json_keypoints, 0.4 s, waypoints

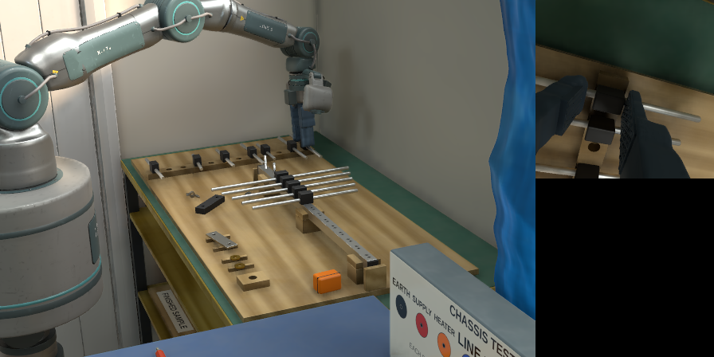R 710 326 49, 2 -9 -100, 13 -99 9, 37. Base. Camera 177 -1747 707, 19 92 -33, 97 -22 -5
{"arm": {"points": [707.6, 337.0, 168.3, 706.6, 354.6, 46.3, 713.8, 298.3, 51.4]}, "base": [0.0, 0.0, 0.000]}

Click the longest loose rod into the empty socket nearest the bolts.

{"arm": {"points": [706.9, 337.3, 165.2, 706.4, 349.6, 43.6, 712.3, 303.8, 47.8]}, "base": [0.1, 0.1, 0.000]}
